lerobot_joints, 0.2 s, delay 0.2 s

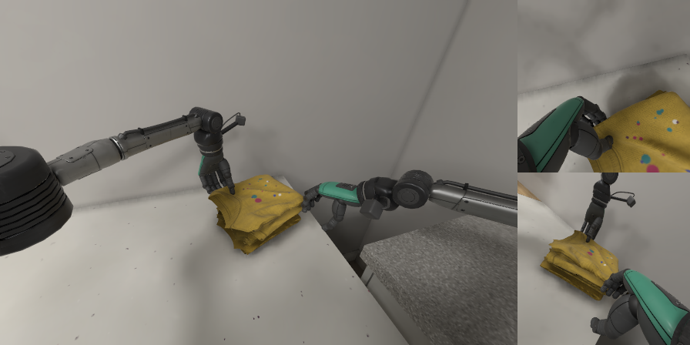R joints 101 71 -100 113 89 -30 7, 537 -166 903, 11 25 -96, 78 57 24, 50, tips 15 15 124, 21 79 125, 4 80 125, -12 81 121, -28 82 109. L joints 103 16 -94 52 91 -83 76, 644 67 911, -36 -41 -84, -68 -50 53, 20, tips 15 -31 124, 21 -65 125, 4 -67 125, -12 -65 121, -28 -64 109. Torso joints 202. Base. Head -2 22. Camera 173 -3 1270, 85 -3 -53, -3 -100 1
{"right_j1.pos": 100.8, "right_j2.pos": 70.6, "right_j3.pos": -99.6, "right_j4.pos": 113.4, "right_j5.pos": 89.0, "right_j6.pos": -30.2, "right_j7.pos": 7.0, "right_grip.pos": 52, "right_thumb_x.pos": 14.9, "right_thumb_y.pos": 14.6, "right_thumb_z.pos": 124.3, "right_index_x.pos": 20.7, "right_index_y.pos": 79.4, "right_index_z.pos": 125.2, "right_middle_x.pos": 4.0, "right_middle_y.pos": 79.5, "right_middle_z.pos": 125.4, "right_ring_x.pos": -12.0, "right_ring_y.pos": 80.7, "right_ring_z.pos": 121.3, "right_little_x.pos": -27.9, "right_little_y.pos": 81.9, "right_little_z.pos": 109.0, "left_j1.pos": 103.2, "left_j2.pos": 16.1, "left_j3.pos": -93.6, "left_j4.pos": 52.0, "left_j5.pos": 91.0, "left_j6.pos": -83.0, "left_j7.pos": 76.3, "left_grip.pos": 20, "left_thumb_x.pos": 15.3, "left_thumb_y.pos": -31.1, "left_thumb_z.pos": 123.7, "left_index_x.pos": 20.7, "left_index_y.pos": -64.7, "left_index_z.pos": 124.9, "left_middle_x.pos": 4.0, "left_middle_y.pos": -66.7, "left_middle_z.pos": 124.6, "left_ring_x.pos": -12.4, "left_ring_y.pos": -65.0, "left_ring_z.pos": 121.4, "left_little_x.pos": -27.9, "left_little_y.pos": -63.7, "left_little_z.pos": 109.1, "t1.pos": 201.5, "forward.pos": 0.0, "left.pos": 0.0, "turn_left.pos": 0.0, "pan.pos": -1.9, "tilt.pos": 22.0}

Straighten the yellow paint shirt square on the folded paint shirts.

{"right_j1.pos": 100.8, "right_j2.pos": 70.7, "right_j3.pos": -99.6, "right_j4.pos": 113.4, "right_j5.pos": 89.0, "right_j6.pos": -30.2, "right_j7.pos": 7.0, "right_grip.pos": 52, "right_thumb_x.pos": 15.1, "right_thumb_y.pos": 14.7, "right_thumb_z.pos": 124.3, "right_index_x.pos": 20.7, "right_index_y.pos": 79.8, "right_index_z.pos": 125.2, "right_middle_x.pos": 4.0, "right_middle_y.pos": 79.4, "right_middle_z.pos": 125.3, "right_ring_x.pos": -12.1, "right_ring_y.pos": 80.5, "right_ring_z.pos": 121.3, "right_little_x.pos": -27.9, "right_little_y.pos": 81.8, "right_little_z.pos": 108.7, "left_j1.pos": 103.7, "left_j2.pos": 15.9, "left_j3.pos": -93.7, "left_j4.pos": 52.2, "left_j5.pos": 90.7, "left_j6.pos": -83.4, "left_j7.pos": 76.7, "left_grip.pos": 29, "left_thumb_x.pos": 15.2, "left_thumb_y.pos": -24.7, "left_thumb_z.pos": 124.3, "left_index_x.pos": 20.7, "left_index_y.pos": -69.5, "left_index_z.pos": 125.3, "left_middle_x.pos": 3.9, "left_middle_y.pos": -69.9, "left_middle_z.pos": 125.2, "left_ring_x.pos": -12.4, "left_ring_y.pos": -69.6, "left_ring_z.pos": 121.4, "left_little_x.pos": -27.9, "left_little_y.pos": -71.1, "left_little_z.pos": 109.1, "t1.pos": 201.5, "forward.pos": 0.1, "left.pos": 0.0, "turn_left.pos": 0.0, "pan.pos": -2.0, "tilt.pos": 22.1}
